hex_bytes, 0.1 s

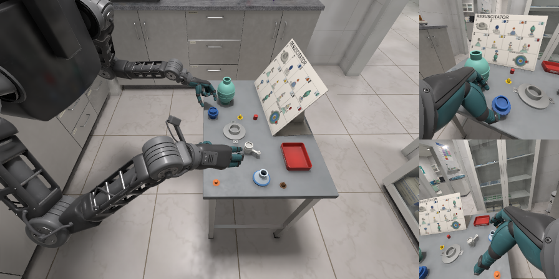R 35 493 363, 15 72 68, 98 0 -21, 96, tips 15 -12 123, 21 106 124, 4 106 125, -13 107 122. L -2 670 782, 34 82 -46, -80 0 -60, 41, tips 15 -8 125, 15 -85 125, 6 -44 74, -10 -41 66. Base. Camera 748, 0 78 63, 100 0 0

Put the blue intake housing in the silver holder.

80080080080080080000080080080080080080080080080080080080081780282F80080080091F800800800800800800800800800800800800800800800
